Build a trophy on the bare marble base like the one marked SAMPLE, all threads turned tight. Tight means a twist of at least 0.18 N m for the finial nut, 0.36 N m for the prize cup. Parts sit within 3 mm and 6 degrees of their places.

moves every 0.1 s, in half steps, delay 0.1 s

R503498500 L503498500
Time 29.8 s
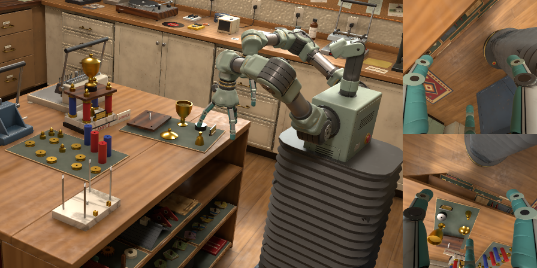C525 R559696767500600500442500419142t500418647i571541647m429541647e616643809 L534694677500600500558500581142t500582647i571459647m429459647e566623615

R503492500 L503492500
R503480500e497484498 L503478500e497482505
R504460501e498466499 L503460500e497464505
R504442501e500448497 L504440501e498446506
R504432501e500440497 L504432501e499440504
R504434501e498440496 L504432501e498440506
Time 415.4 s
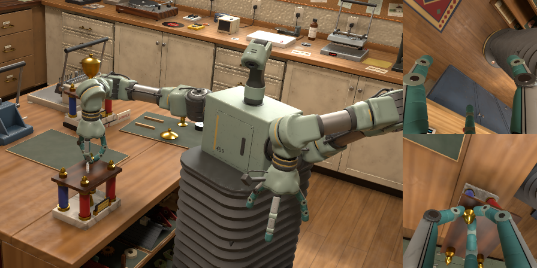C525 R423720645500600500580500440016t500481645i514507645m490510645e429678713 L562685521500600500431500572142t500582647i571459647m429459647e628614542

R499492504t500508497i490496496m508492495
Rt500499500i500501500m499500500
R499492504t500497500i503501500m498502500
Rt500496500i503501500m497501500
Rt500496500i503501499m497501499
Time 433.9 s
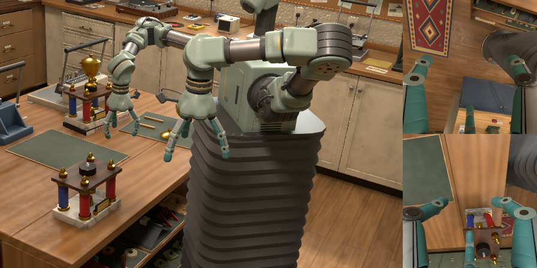C525 R443706679499600500545500411091t500447646i546527647m454527646e461629745 L507647533500600500472500596142t500582647i571459647m429459647e575575519

R565510668500484500500
R565510668500482500500
R567512669500482500500
R567512669501482498500e679542597
R565514668501482498500e686550577
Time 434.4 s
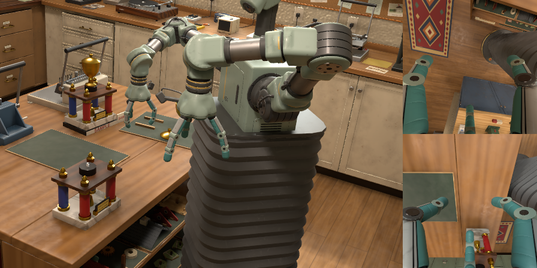C525 R455708711499600499555500417091t500447646i546527647m454527646e489633771 L507647533500600500472500596142t500582647i571459647m429459647e575575519

R565514668503482500500e685556560
R564514667502482501500e679550541
R565514668502482501500
R565516668501482498500
R567516669501482498500
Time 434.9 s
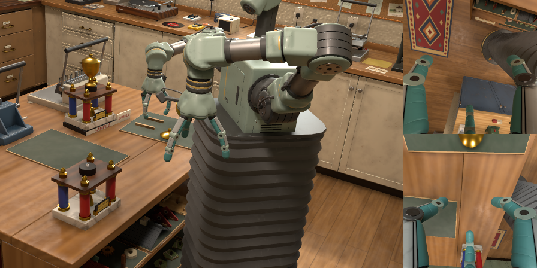C525 R467711744499600499565500424091t500447646i546527647m454527646e525643783 L507647533500600500472500596142t500582647i571459647m429459647e575575520

R564514670503482500500e614500497
R564512670502482501500e602494494
R564512670502482501500e579494492
R565514668502482501500e565492492
R565514668502482501500e546490493
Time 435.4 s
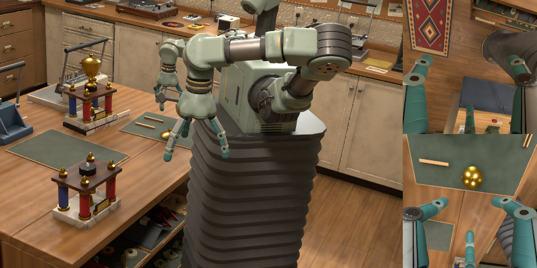C525 R479715776500600499573500432091t500447646i546527647m454527646e548643783 L507647533500600500472500596142t500582647i571459647m429459647e575575520

R565514668502482501500e531494495
R565516665503482500500e514494498
R562520659503484500500e494498501
R554524636503486500500e483506503
R542524608502488501500
